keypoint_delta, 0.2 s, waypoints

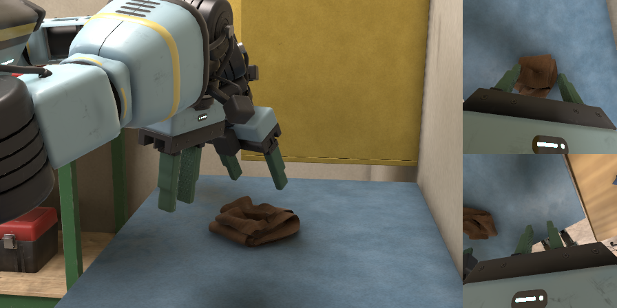R -67 247 745, -12 99 7, -51 -1 -86, 29. L 38 278 942, 30 88 37, 78 -1 -62, 75. Base. Camera 370, 0 25 97, 100 0 0

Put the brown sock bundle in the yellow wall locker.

R500500500 L501546500 B500500500
